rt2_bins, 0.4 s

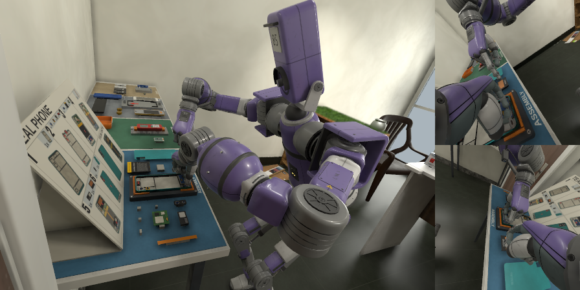R 443 -151 60, -7 -12 -99, 49 86 -14, 0, tips 33 78 94, 29 110 121, 5 40 64, -10 37 59. L 473 -3 19, 0 -4 -100, -4 100 -4, 0, tips 17 -35 106, 19 -55 108, 7 -45 65, -10 -42 57. Base. Camera 643 568 442, -38 -82 -42, -93 34 17

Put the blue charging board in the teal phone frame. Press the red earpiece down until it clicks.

0 128 128 128 128 128 128 255 128 128 128 128 128 128 128 128 128 128 128 128 128 128 126 128 128 129 252 128 132 129 128 124 130 128 128 128 128 128 128 128 128 128
